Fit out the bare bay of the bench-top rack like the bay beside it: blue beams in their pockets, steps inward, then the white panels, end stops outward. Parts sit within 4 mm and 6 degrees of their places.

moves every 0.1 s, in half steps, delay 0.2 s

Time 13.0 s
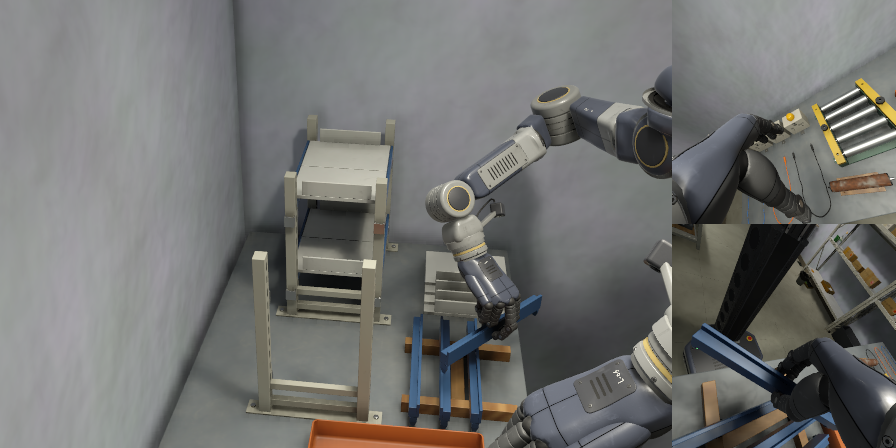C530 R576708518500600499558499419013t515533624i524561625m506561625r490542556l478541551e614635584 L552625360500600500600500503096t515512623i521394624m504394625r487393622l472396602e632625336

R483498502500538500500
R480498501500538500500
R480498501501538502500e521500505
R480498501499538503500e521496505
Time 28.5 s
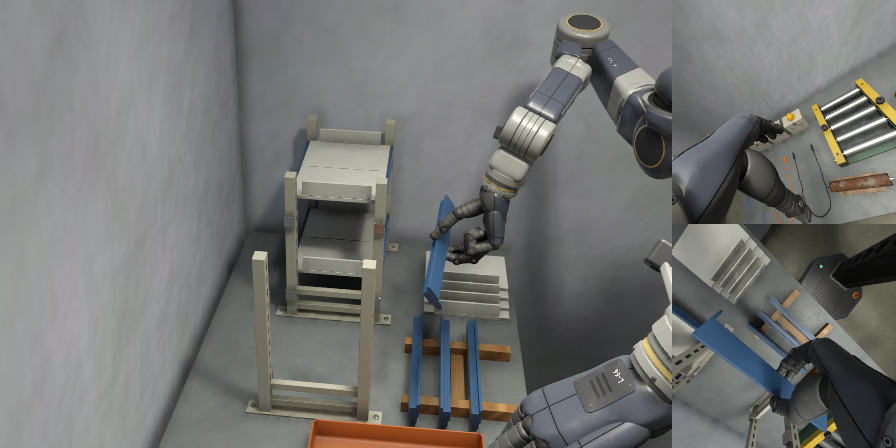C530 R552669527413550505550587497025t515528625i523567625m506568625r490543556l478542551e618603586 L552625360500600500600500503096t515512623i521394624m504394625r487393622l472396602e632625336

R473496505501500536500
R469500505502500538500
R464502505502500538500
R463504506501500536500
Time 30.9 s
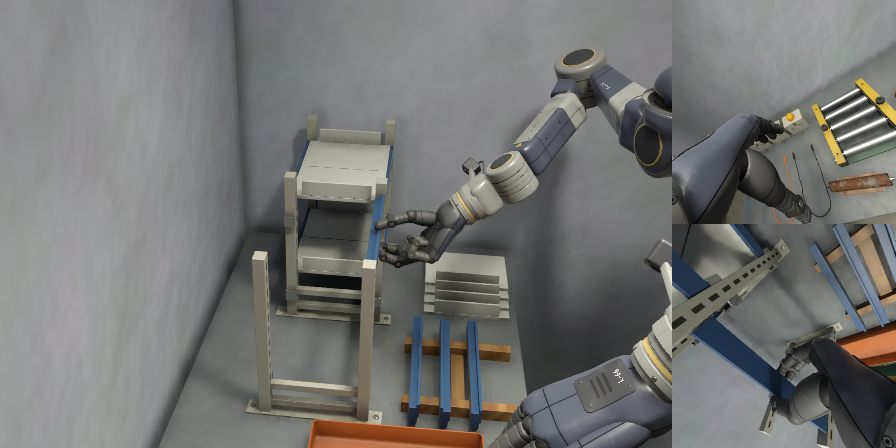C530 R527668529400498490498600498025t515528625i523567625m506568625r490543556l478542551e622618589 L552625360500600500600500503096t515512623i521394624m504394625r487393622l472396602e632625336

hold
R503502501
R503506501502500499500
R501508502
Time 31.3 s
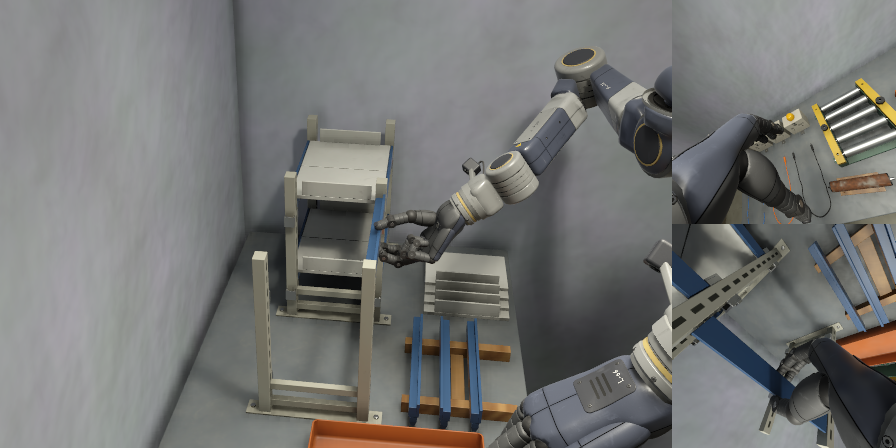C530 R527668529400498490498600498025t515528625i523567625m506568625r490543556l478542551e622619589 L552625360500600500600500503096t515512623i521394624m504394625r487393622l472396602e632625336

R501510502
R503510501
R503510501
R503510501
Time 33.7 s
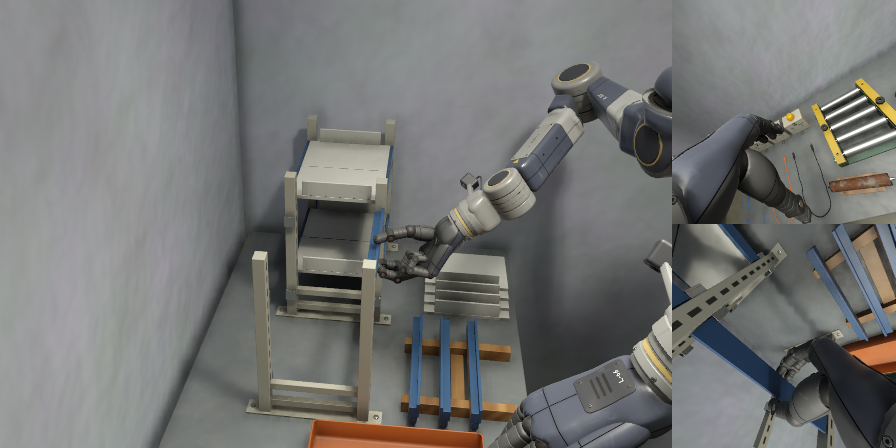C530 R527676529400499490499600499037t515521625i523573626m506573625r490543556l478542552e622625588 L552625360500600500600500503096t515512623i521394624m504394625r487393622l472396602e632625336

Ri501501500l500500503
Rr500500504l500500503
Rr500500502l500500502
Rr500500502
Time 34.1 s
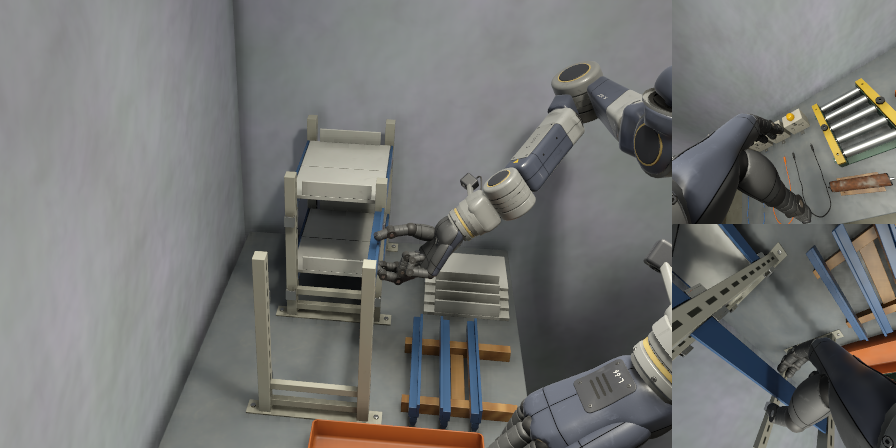C530 R527676529400499490499600499044t515517624i524576626m506576625r490541563l478540557e622625588 L552625360500600500600500503096t515512623i521394624m504394625r487393622l472396602e632625336

hold
Rr500499501l501500501
R509500500r500499501
R530500497
R551502493501500497500t500505500i500494500m500495500l500499501
R563506491501502486500
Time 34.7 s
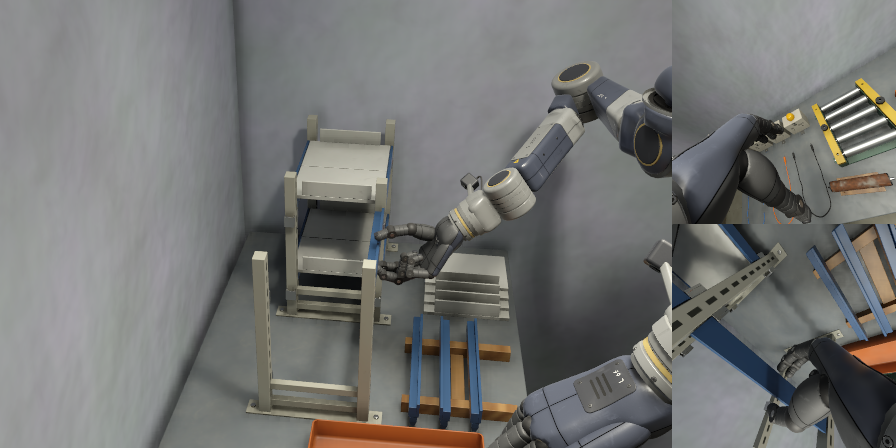C530 R528676529400499490499600499044t515517624i524576626m506576625r490540566l479540559e624626589 L552625360500600500600500503096t515512623i521394624m504394625r487393622l472396602e632625336

R560512489503504476500i500495500m500495500e488466502
R544518490504504469500t500503500m500497500e464456496
R533522489504504464500t501500500i500498500m500499500
R528522489503506462500t500505499i499496499m500497499r500500499l501500499
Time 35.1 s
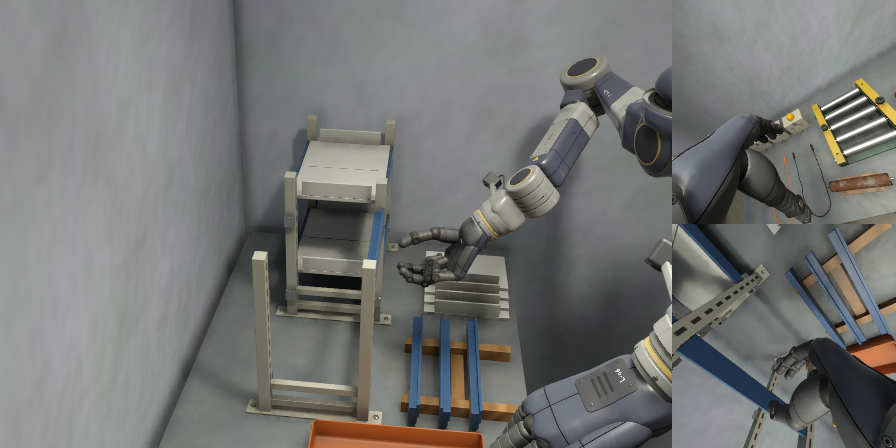C530 R541679527401512492512599500034t515521624i524570626m506571625r490540566l478539560e623620589 L552625360500600500600500503096t515512623i521394624m504394625r487393622l472396602e632625336

R529522491502506465500t500502500i500499500m500499500r500501500l501500500
R529520491502506465500t500505500i500498500m500497500l500500499
R532520492501506463500t500498501i500502501m500501501
R531522490501506463500t500499500i500502500l500501500
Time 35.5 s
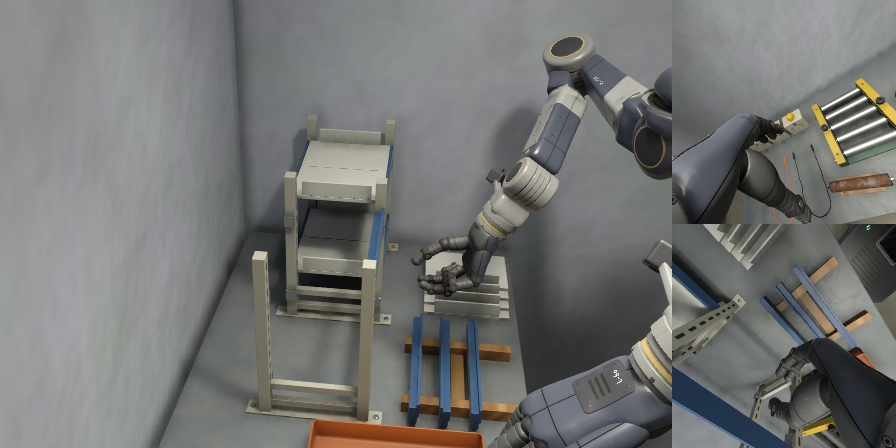C530 R547685525408538497538593501028t515525624i524568625m506568625r490540566l479539560e612609586 L552625360500600500600500503096t515512623i521394624m504394625r487393622l472396602e632625336

R529522491501506463500t500499500
R527522490501506463500m500501500r500499500l500500501
R527522490499506464500
R529522491498506462500
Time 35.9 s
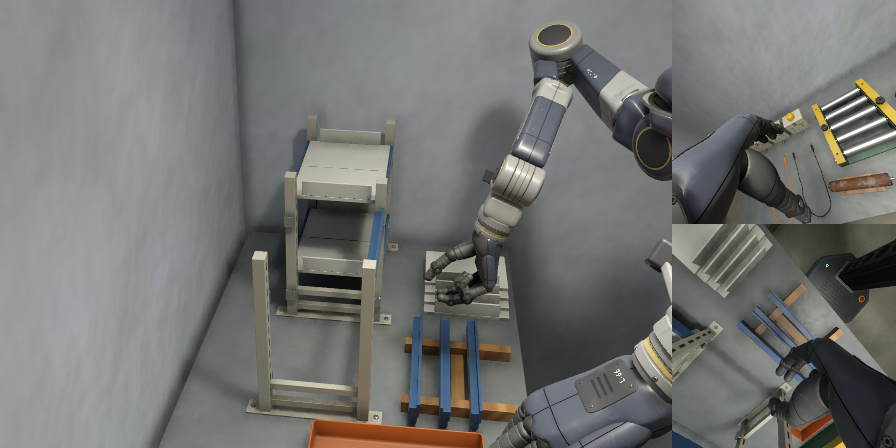C530 R554691523421562501562579500030t515524624i524569625m506569626r490541566l479540559e603605581 L552625360500600500600500503096t515512623i521394624m504394625r487393622l472396602e632625336

R529524491498506462500
R528526492499506464500
R528528492499506464500
R528532492496506463500
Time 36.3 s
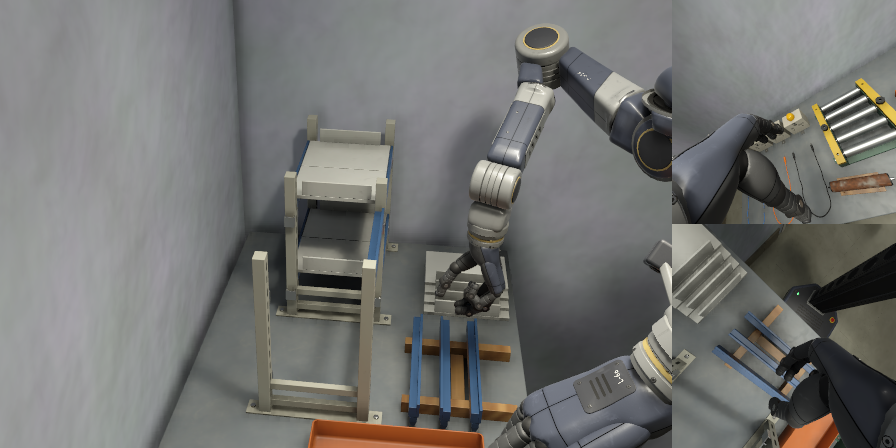C530 R560697521441581503581559496030t515525624i524570625m506570626r490540566l478539560e597608578 L552625360500600500600500503096t515512623i521394624m504394625r487393622l472396602e632625336

R528542492496506463500e470536482
R528556492497506465500e465544478
R526566493498504467500
R522566495498504474500
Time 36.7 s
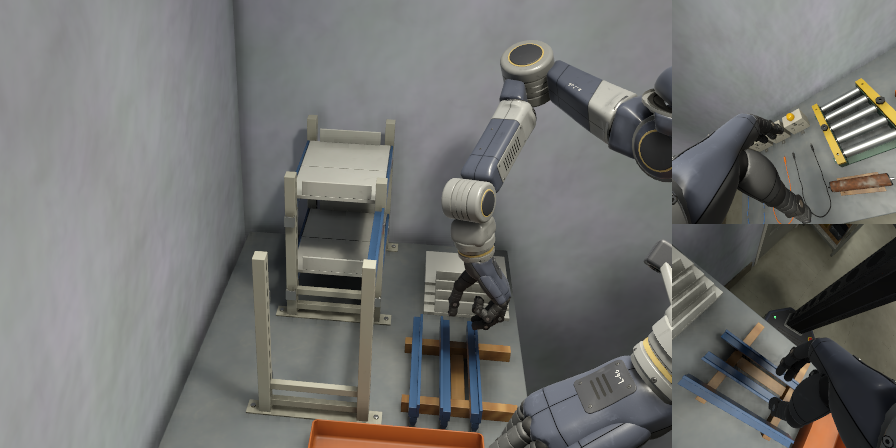C530 R567705519466594504594534491030t515525624i524570625m506570626r490540566l478539560e590616574 L552625360500600500600500503096t515512623i521394624m504394625r487393622l472396602e632625336

R517554498498502483500
R510528502
R504508503501500497500
hold
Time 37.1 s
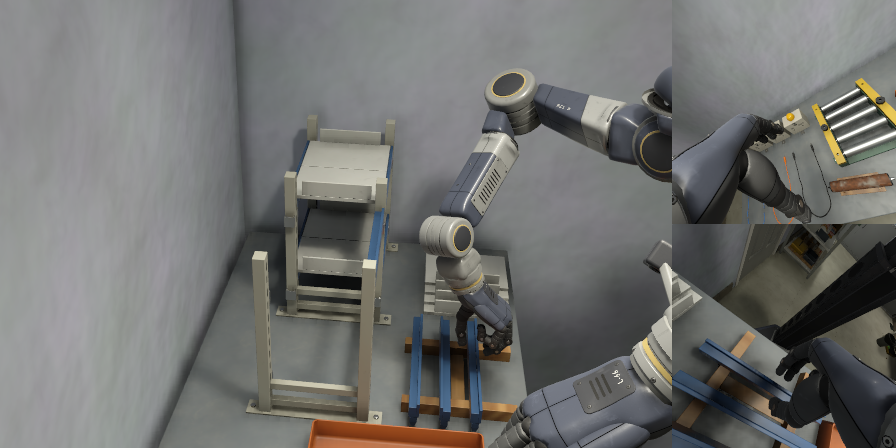C530 R571718518483598503598517489030t515525624i524570625m506570626r490540566l478539560e588626571 L552625360500600500600500503096t515512623i521394624m504394625r487393622l472396602e632625336

R502498499
R502504499498502501500
R501524497
R501542497497502504500e495522491
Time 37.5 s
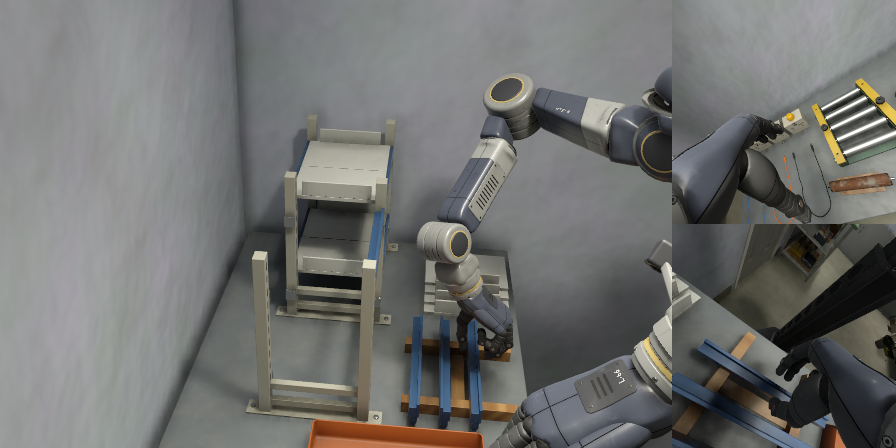C530 R571719518483599503598517489030t515525624i524570625m506570626r490540566l478539560e587626571 L552625360500600500600500503096t515512623i521394624m504394625r487393622l472396602e632625336

R502546499
R503538501t500504500i500495500m500494500
R503524501
R503510501i500495500m500494500
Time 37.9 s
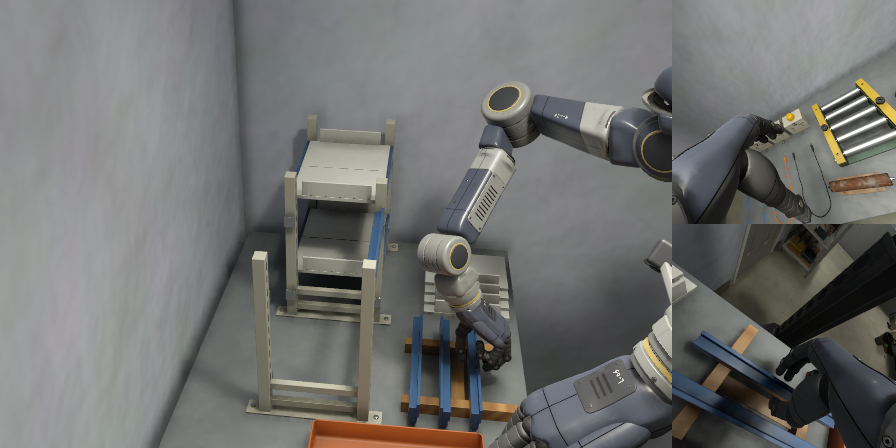C530 R571727517482598502598518487030t515525624i524569625m506569626r490540566l478539560e587632570 L552625360500600500600500503096t515512623i521394624m504394625r487393622l472396602e632625336

Rt500503501i500495500m500494500
Rt500503501i500495500m500494500
Rt500504500i500495500m500499499
Rt500500499i500494500
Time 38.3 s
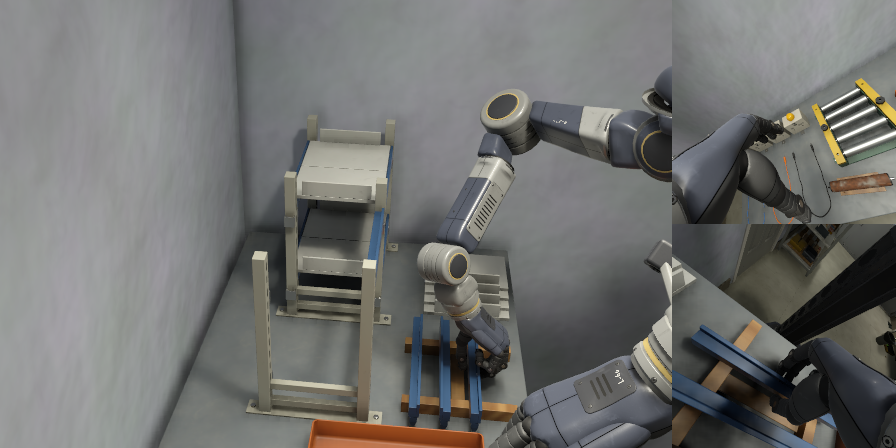C530 R571730517482598502597518487018t515529625i524562626m507561626r490540566l478539560e587632569 L552625360500600500600500503096t515512623i521394624m504394625r487393622l472396602e632625336

R501500502t500504499i500499500m500497499
Rt500511497i499496498m500494498r500501499l501500499
Rt501518495i498494497m499492497r500500497l501500497
Rt502520494i498492497m499491497
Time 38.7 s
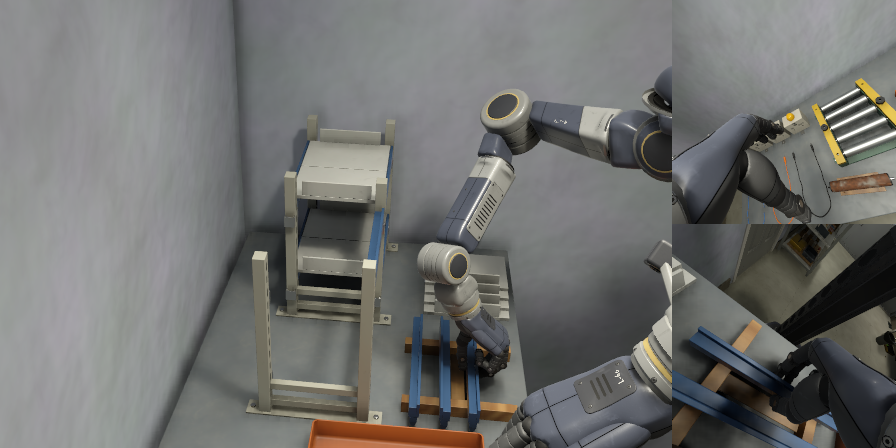C530 R571730517482598502597518487016t515529625i524560626m507560625r490540566l478539560e587632569 L552625360500600500600500503096t515512623i521394624m504394625r487393622l472396602e632625336

R503492501r500500497l501500497
R503468501m500491496r500500497l501500497
R503442501i499491497r500500497e500462509
R501424502500502500500r500500497l500500498
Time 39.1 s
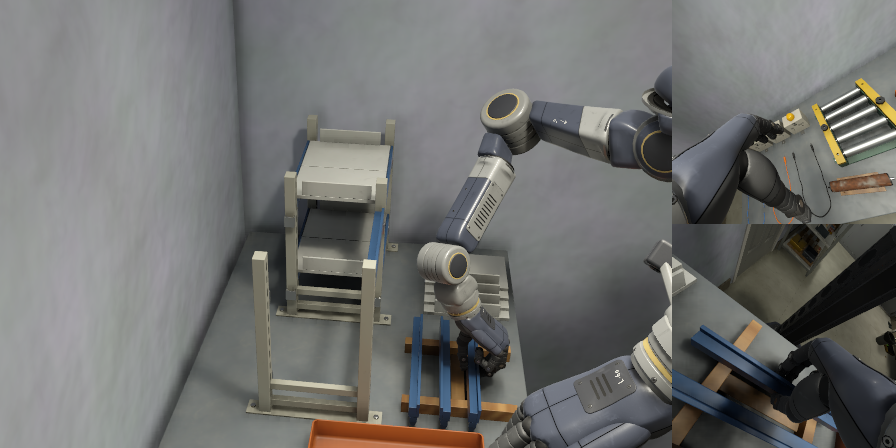C530 R571728517482598502597518487013t515532624i523560626m506560626r490540562l479539556e587631570 L552625360500600500600500503096t515512623i521394624m504394625r487393622l472396602e632625336

R500416500500508500500r500500497l500500498
R498416501500520500500e517454518
R497424504500532500500m499490496r500501498l500501498e521458518
R496434505499536498500e526468523
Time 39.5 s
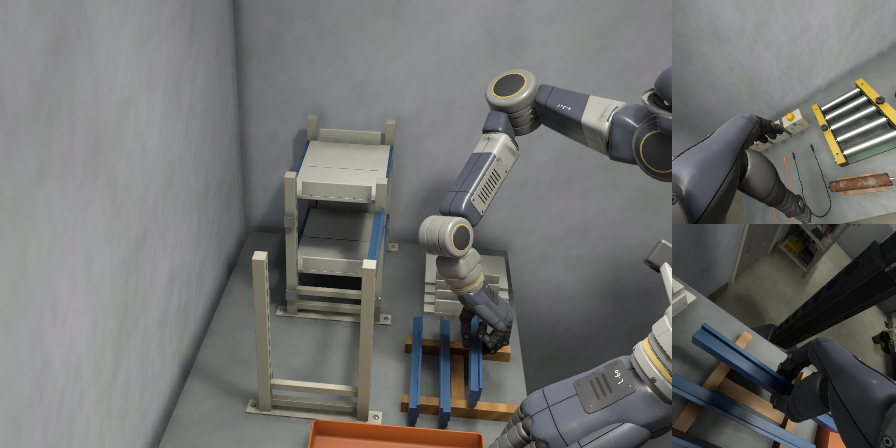C530 R571712517482598503597518483013t516531624i524560625m507559625r491540559l479539553e590620574 L552625360500600500600500503096t515512623i521394624m504394625r487393622l472396602e632625336

R493444504499538498500e525472518
R495448503500538500500t501517495r499501499l500501499
R495448503500538500500
R495448503500538500500
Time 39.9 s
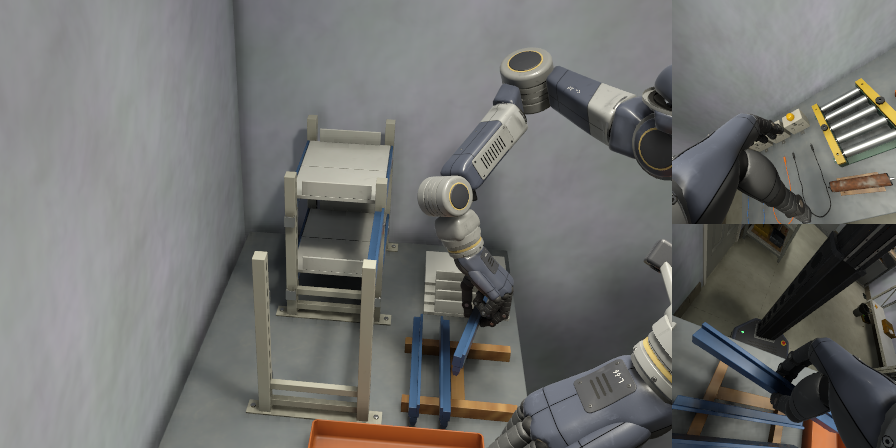C530 R569698518484598507589517457013t516531624i524560625m507559626r491541557l479540552e596614578 L552625360500600500600500503096t515512623i521394624m504394625r487393622l472396602e632624336

R495448503500538500500m499490495r500502499l500501499e527470513
R496448505500538500500e529468512
R496446505500538500500e532472513
R495446503500538500500e531470511
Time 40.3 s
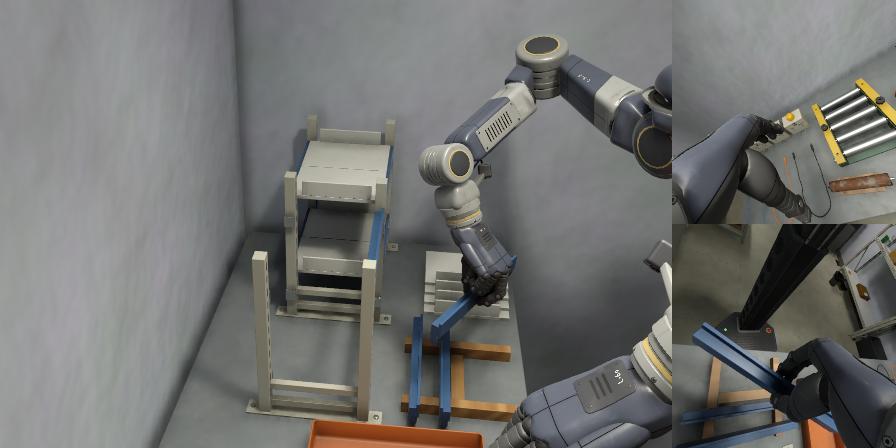C530 R568687518487598512573517433013t516531624i524560625m507559626r490542556l478542551e602608581 L552625360500600500600500503096t515512623i521394624m504394625r487393622l472396602e632625336

R495448503500538500500e529468507
R493448504500538500500e530480509
R491448505500538500500e529498512
R489450506500538500500
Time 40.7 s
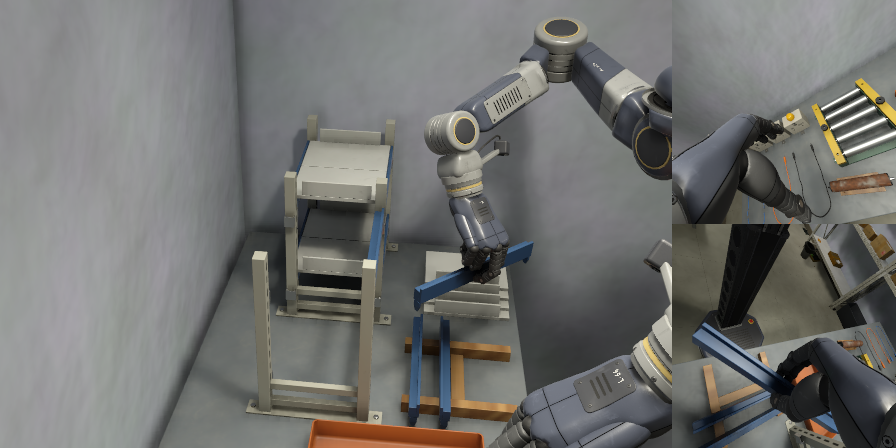C530 R567675519491598515550518415013t516531625i524560625m507559625r490543556l478542550e609602583 L552625360500600500600500503096t515512623i521394624m504394625r487393622l472396602e632625336

R488452507500538500500e522498507
R483454507500538500500e521508509
R479456507500538500500e513512507
R477456508500538500500e509506504
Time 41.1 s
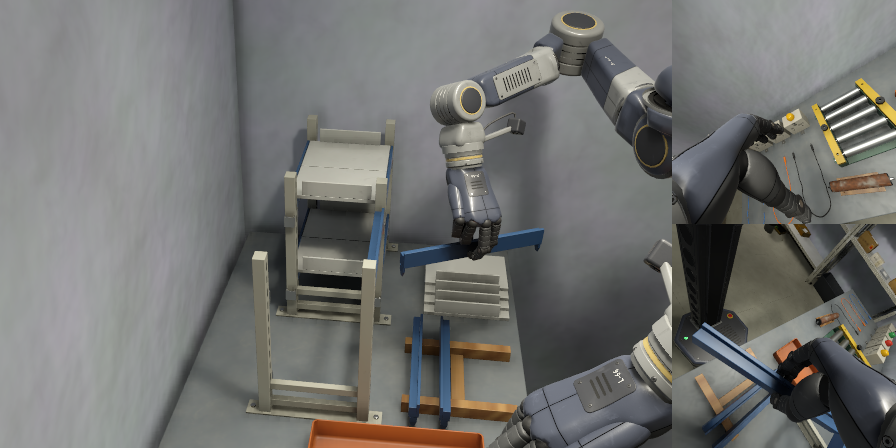C530 R564665520496598517524517404013t516531625i524560625m507559625r490543556l478542550e615602585 L552625360500600500600500503096t515512623i521394624m504394625r487393622l472396602e632625336

R472458511500538500500e505496502
R465462512500538500500e498504501
R461464512500538500500
R456466512500538500500e489498497
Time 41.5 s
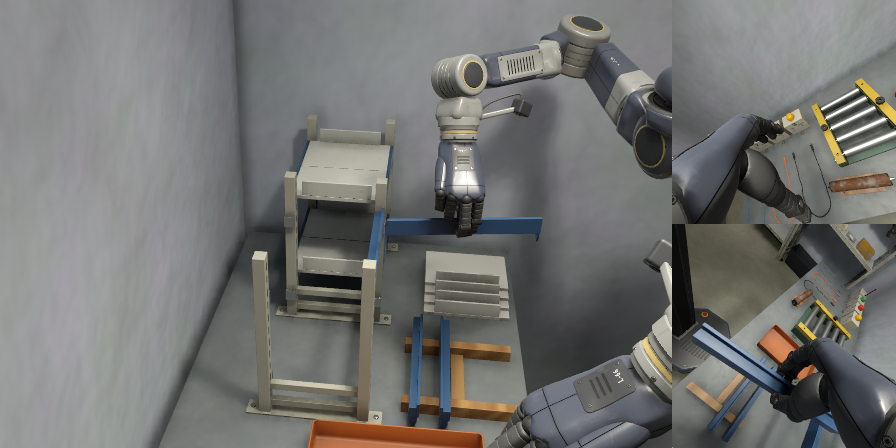C530 R558655522501598517495517402013t516531625i524560625m507559625r490543556l478542550e616603586 L552625360500600500600500503096t515512623i521394624m504394625r487393622l472396602e632624336

R451468515501538502500e481504494
R447472515500538500500e474512493
R442476515500538500500i499492497m498489495e468512492
R439480514500538500500
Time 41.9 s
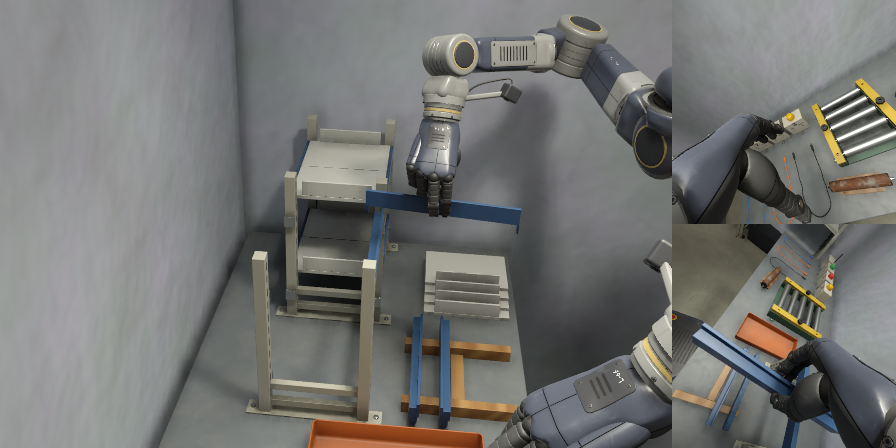C530 R547649525506598516467517407013t516531625i524560625m507559625r490543556l478542550e612604585 L552625360500600500600500503096t515512623i521394624m504394625r487393622l472396602e632625336

R436484511501538502500e463504486
R433486511501538502500e462506484
R430488510500538500500e457502480
R428492509500538500500e450508474
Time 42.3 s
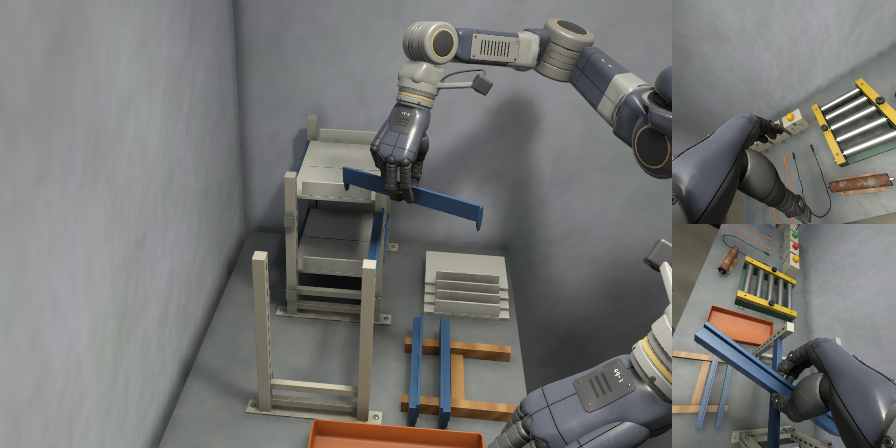C530 R533645528511599514442517420013t515531625i524560625m505559625r490543556l478542550e605605582 L552625360500600500600500503096t515512623i521394624m504394625r487393622l472396602e632625336

R427496507500536500500
R430500508501536502500
R431504507501538502500
R435516505501538502500
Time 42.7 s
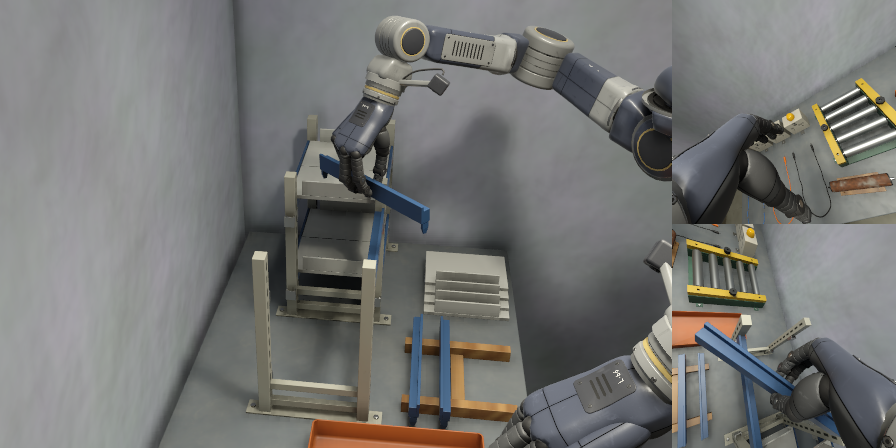C530 R517644530515598510422518440013t515531625i524560625m505559625r490543556l478542550e595605576 L552625360500600500600500503096t515512623i521394624m504394625r487393622l472396602e632625336

R441532504500538500500
R451554501500538500500e469510476
R463574499501536502500e477516483
R480594497501530502500e484532491
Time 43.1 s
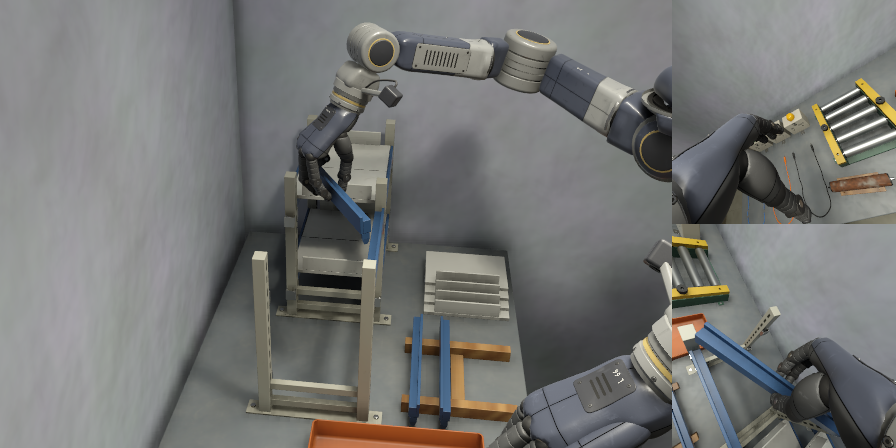C530 R503649530517598505408518465013t515531625i524560625m505559625r490543556l478542550e587606570 L552625360500600500600500503096t515512623i521394624m504394625r487393622l472396602e632625336

R495606498501524502500e492542498
R502610499501520502500e492546498
R503608501501518502500e494548497
R498608501501514502500e490550490
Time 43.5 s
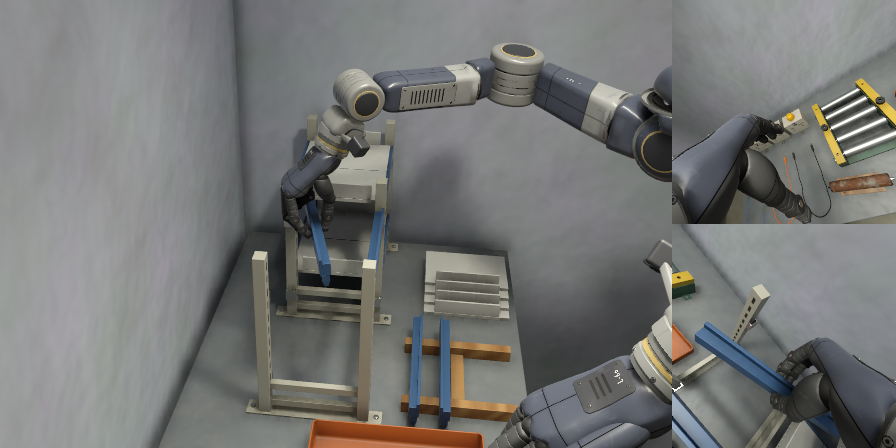C530 R498671530518598502403518486013t515531625i524560625m505559625r490543556l478542550e585614570 L552625360500600500600500503096t515512623i521394624m504394625r487393622l472396602e632625336

R492608506501512502500e487556484
R484604508501508502500e482556475
R481600510501506502500e485554472
R481582510502504504500e481546469
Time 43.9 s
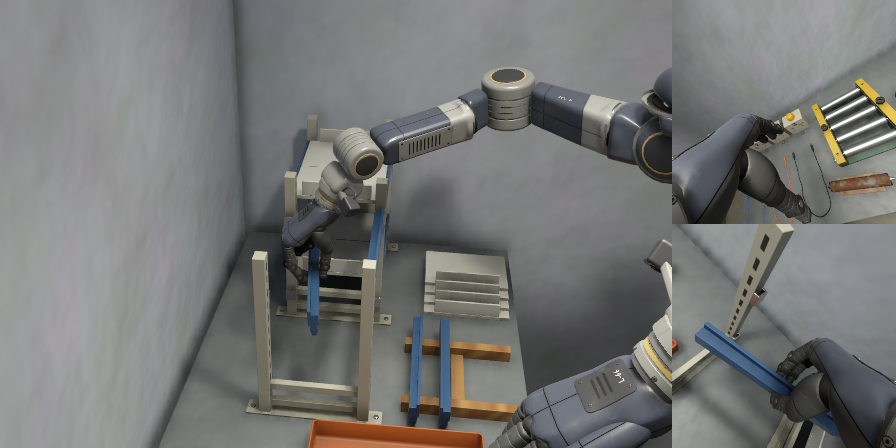C530 R497695531517598500402517496013t515531625i524560625m505559625r490543556l478542550e582626566 L552625360500600500600500503096t515512623i521394624m504394625r487393622l472396602e632625336

R486558507
R493526504t500517495m500489494
R500504500
hold
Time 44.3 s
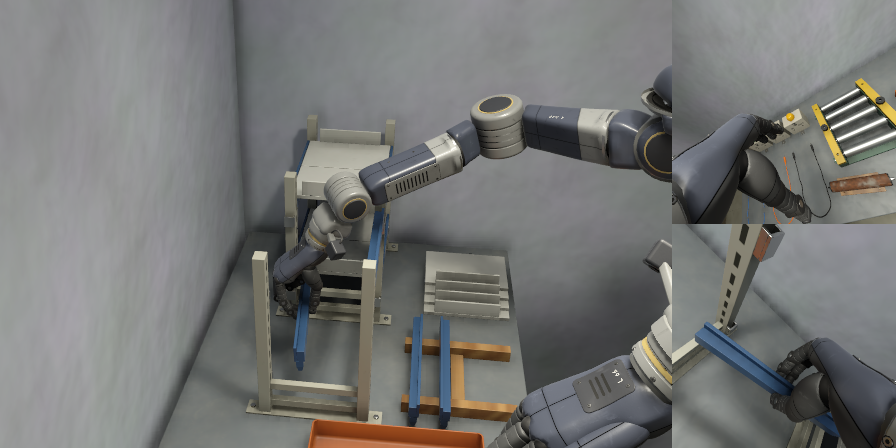C530 R493711532517599501401517499013t515531625i524560625m505559625r490543556l478542550e580633562 L552625360500600500600500503096t515512623i521394624m504394625r487393622l472396602e632625336

hold
hold
R494496506499496503500
R486494507498492505500
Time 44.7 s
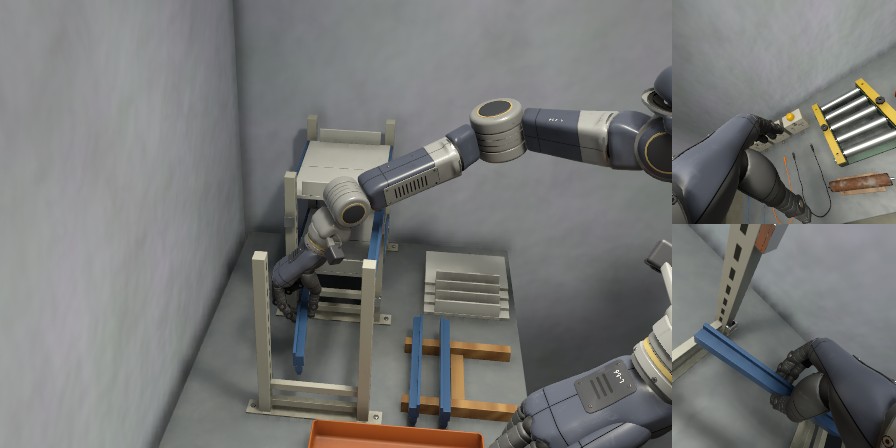C530 R492711532516599501401516499013t515531625i524559625m506558625r490543556l478542550e580633562 L552625360500600500600500503096t515512623i521394624m504394625r487393622l472396602e632625336

R476496506
R472500506501500502500
R474500507500506500500
R480500509500508500500
